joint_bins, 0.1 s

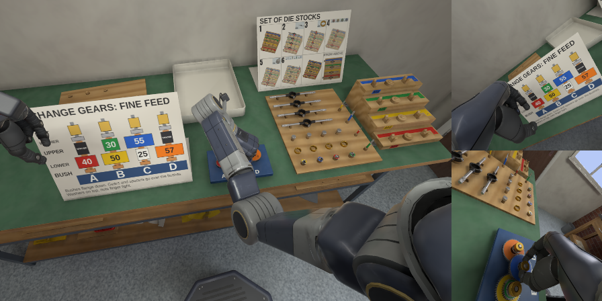R joints -27 40 20 58 -46 -115 115, 500 -185 58, 0 0 -100, -41 -91 0, 6, tips 13 32 124, 16 61 125, 7 45 63, -10 43 56, -22 42 51. L joints 76 95 -66 122 80 -83 48, 422 259 347, 0 0 -100, -100 0 0, 14, tips 15 -27 124, 15 -67 126, 7 -44 74, -10 -40 66, -21 -39 59. Torso joints 682. Base. Head -14 54. Camera 103 -16 683, 56 -14 -81, -25 -97 0

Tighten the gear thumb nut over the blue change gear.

126 135 142 120 120 128 137 0 128 128 128 128 128 128 128 128 128 128 128 128 128 128 128 128 128 129 128 129 128 128 36 128 128 128 128 128 128 128 128 128 128 128 128 128 128 128 127 128 128 128 128 128
